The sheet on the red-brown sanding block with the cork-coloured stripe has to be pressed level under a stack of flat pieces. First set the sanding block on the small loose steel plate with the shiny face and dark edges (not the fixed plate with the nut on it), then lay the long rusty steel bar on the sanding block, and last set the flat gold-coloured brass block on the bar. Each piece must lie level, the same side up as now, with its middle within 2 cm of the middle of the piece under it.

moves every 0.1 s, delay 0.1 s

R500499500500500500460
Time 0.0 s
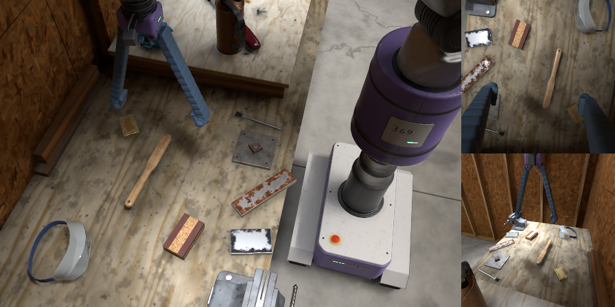C557 R454722426500600500404500527190e549573450

R503499490500500500460
R506498475500501500460
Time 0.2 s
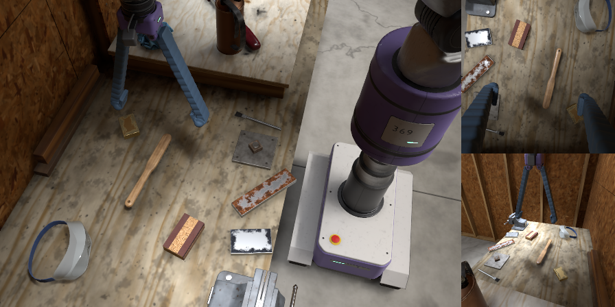C557 R454722425500600500404500527176e549573450

R510498460500502500460
R511499452500503500460
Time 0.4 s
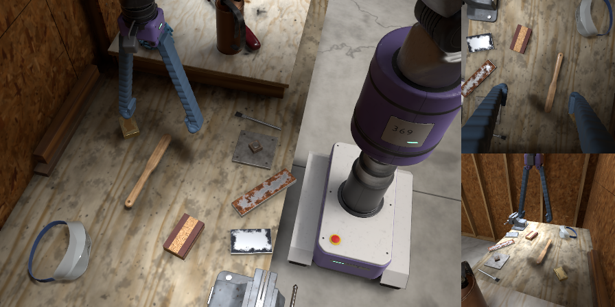C557 R455722418500600500404500528141e550573448

R512499450500504500468
R512499450499505500500
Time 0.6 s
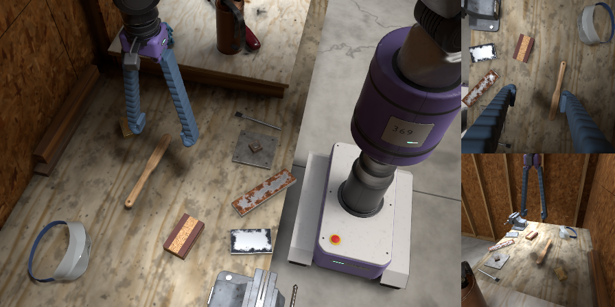C557 R458722408500600501405500531100e550574442

R512500450499505500500
R512504451498504500500
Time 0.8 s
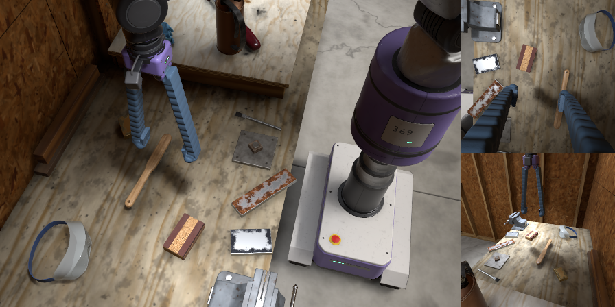C557 R460722397500600501406500534098e551575437

R511511452498504500500
R511518456498505500500
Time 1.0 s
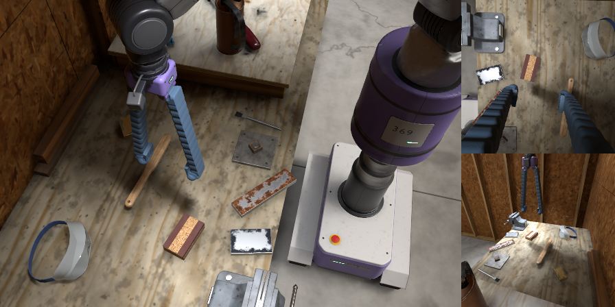C557 R463724386500600501407500537098e552577431

R509530464499505500500
R506539473499504500500
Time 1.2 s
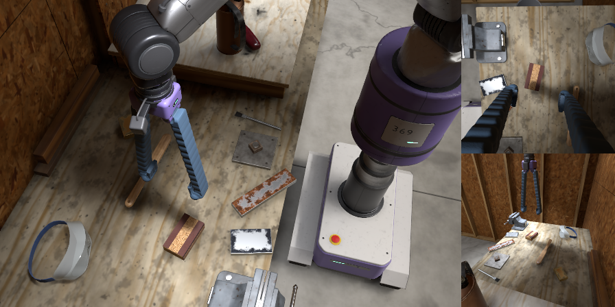C557 R465729377500600501409500541098e551579426

R504545483498504500500
R502548492498505500500
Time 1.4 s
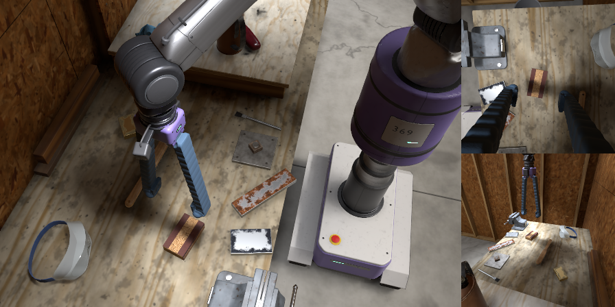C557 R466738371500600502410500544098e549584420

R502549498498504501500
R500550500498503501500
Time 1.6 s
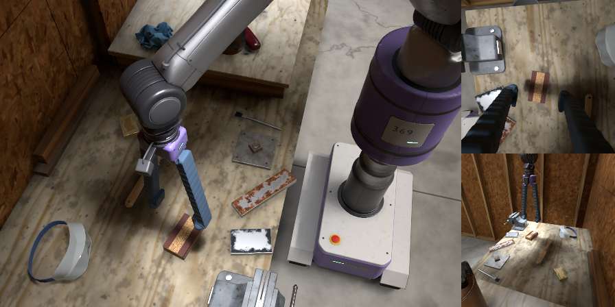C557 R466749370501600501412500547098e546588418

R501545501499502501500
R500538501
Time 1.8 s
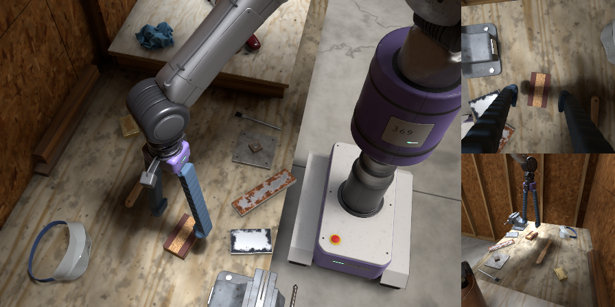C557 R466760370501600501413500549098e542592416

R501524500
R500509501
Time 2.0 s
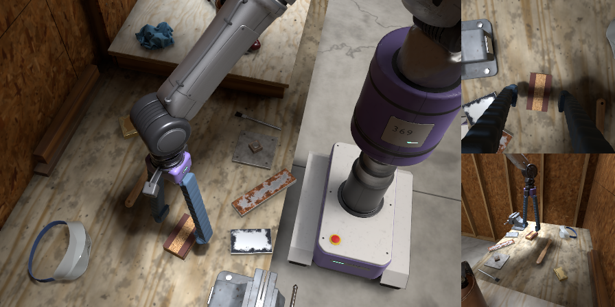C557 R466768370501600501413500549098e540596414

hold
hold
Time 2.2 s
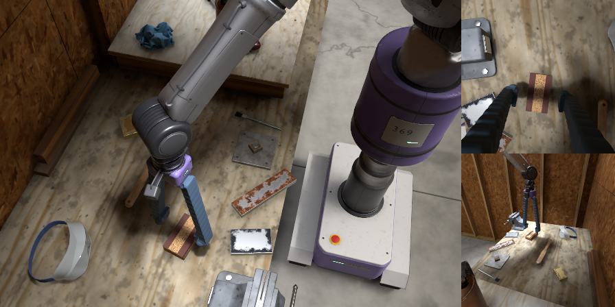C557 R466769370500600501413500549098e539597414

hold
hold
hold
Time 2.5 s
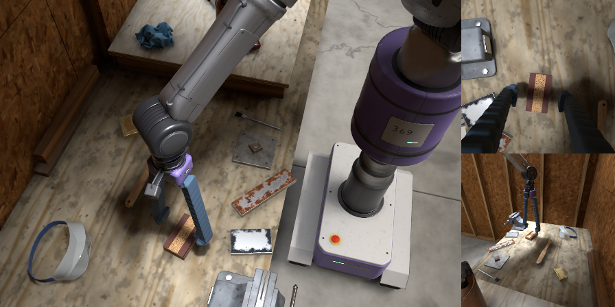C557 R466769370500600500413500549098e539597414

R501497501
hold
hold
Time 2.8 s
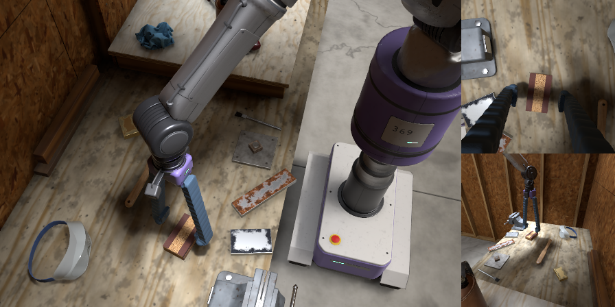C557 R466769370500600500413500549098e539597414

hold
R500512502
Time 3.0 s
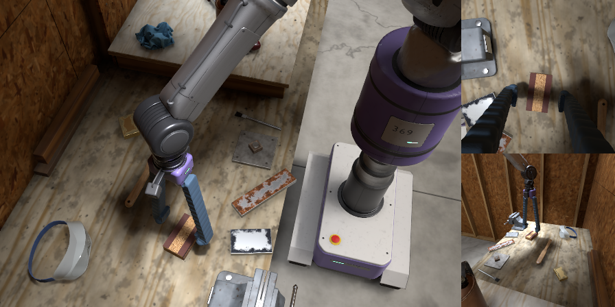C557 R466769370500600500413500549098e539597414

R500526503
R499532502
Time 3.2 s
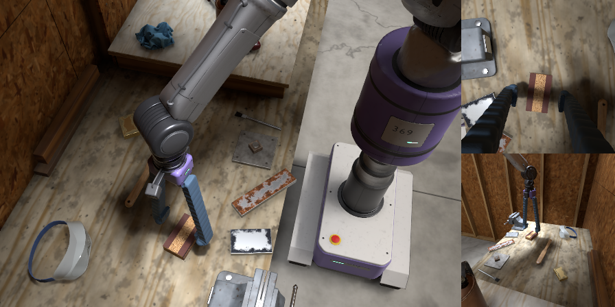C557 R466770370500600500413500549098e539598414

R500527501
R501519501
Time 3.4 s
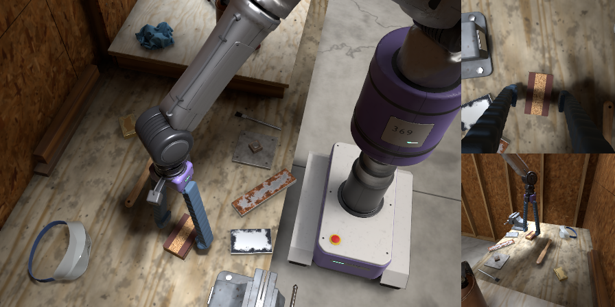C557 R466778371500600501413500549098e536602412

R500512501
R500505501
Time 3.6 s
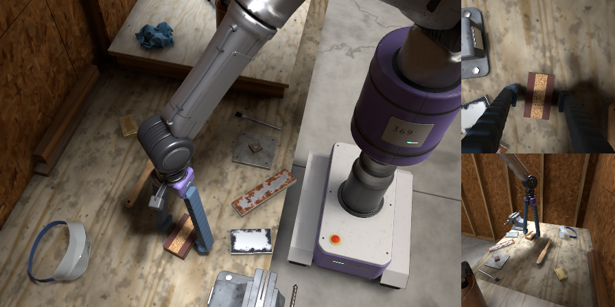C557 R466783371500600501413500549098e534604411

hold
hold
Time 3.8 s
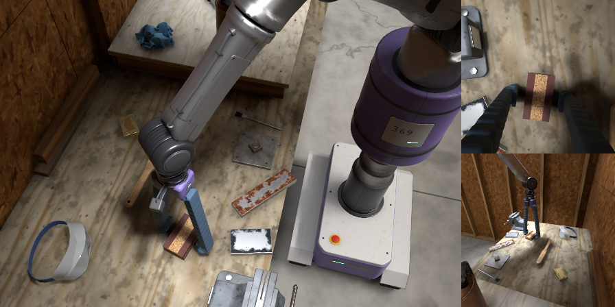C557 R466784371500600500413500549098e534605411

R500498500500500500460
R500499500500500500460
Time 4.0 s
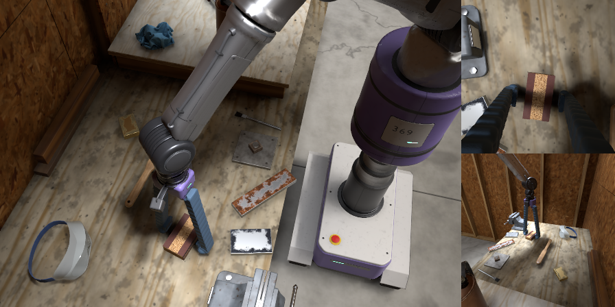C557 R466785371500600500413500549098e534605411

R500499500500500500460
R500499501499500500475
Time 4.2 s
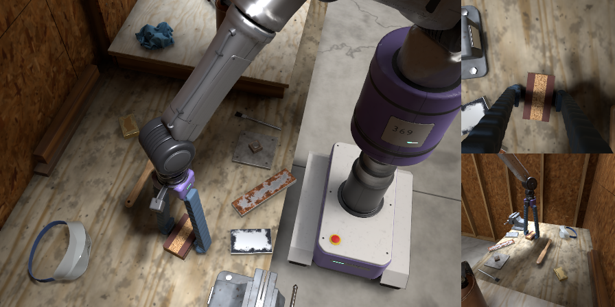C557 R466785371500600500413500549072e534605411

R500498501
hold
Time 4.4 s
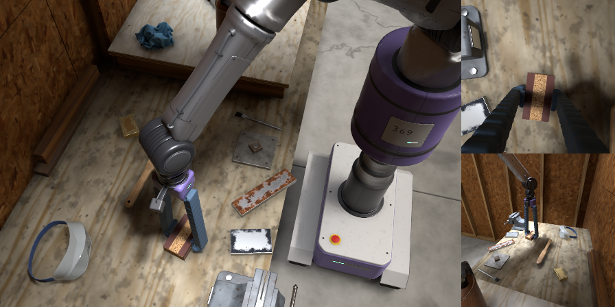C557 R466785371500600500413500549060e534605411

hold
hold
